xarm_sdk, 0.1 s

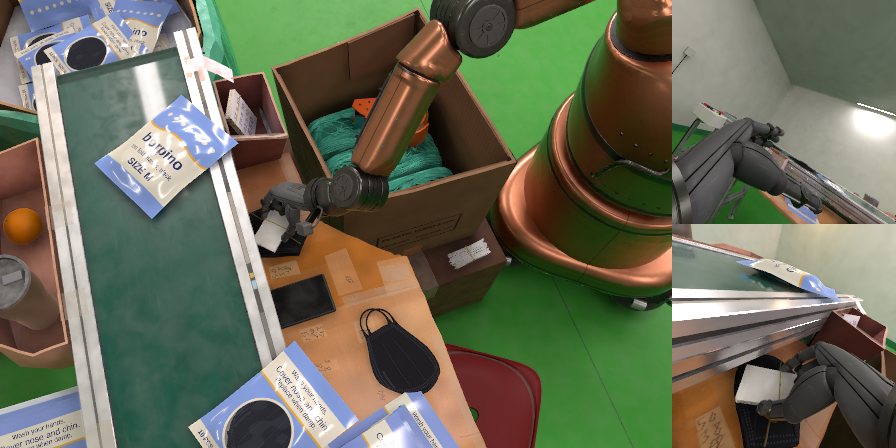R 513 -638 662, 43 -24 -87, -47 -88 1, 29, tips 13 9 104, 12 63 105, 5 38 53, -8 36 47. L 526 121 855, 15 -99 5, -92 -16 -36, 81, tips 13 10 103, 18 -89 104, 3 -89 105, -11 -90 102. Camera 928 -362 1731, -39 -15 -91, -35 94 0
right.set_servo_cartesian([513.2, -637.9, 662.0, 179.6, -29.5, -28.0])
right.set_gripper_position(310)
right.move_thumb(12.7, 8.6, 104.3)
right.move_index(12.4, 63.5, 105.1)
right.move_middle(5.3, 37.8, 53.1)
right.move_ring(-8.3, 35.7, 46.6)
left.set_servo_cartesian([526.5, 120.7, 855.4, -82.0, -68.6, -178.7])
left.set_gripper_position(850)
left.move_thumb(12.6, 10.3, 103.3)
left.move_index(17.8, -89.0, 104.3)
left.move_middle(3.3, -89.5, 105.3)
left.move_ring(-10.6, -90.1, 102.1)

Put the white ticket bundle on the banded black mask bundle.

right.set_servo_cartesian([514.3, -638.3, 661.5, 179.6, -29.6, -28.0])
right.set_gripper_position(147)
right.move_thumb(13.3, 29.7, 100.7)
right.move_index(14.8, 43.9, 100.3)
right.move_middle(5.3, 37.8, 53.0)
right.move_ring(-8.3, 35.2, 46.9)
left.set_servo_cartesian([526.6, 120.7, 855.3, -82.0, -68.6, -178.7])
